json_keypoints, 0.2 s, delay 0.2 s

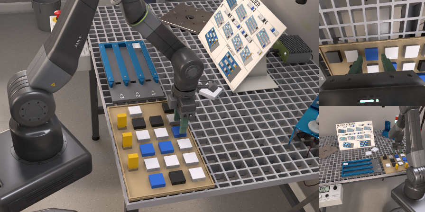R 446 -210 912, 0 0 -100, -44 -90 0, 52. Camera -274 -863 1771, 53 56 -63, 76 -65 6
{"arm": {"points": [446.4, -210.2, 1031.7, 462.1, -177.7, 911.7, 430.5, -242.1, 911.6]}}

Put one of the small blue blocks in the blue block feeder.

{"arm": {"points": [446.1, -209.2, 1026.2, 461.7, -176.9, 906.2, 430.2, -241.3, 906.2]}}
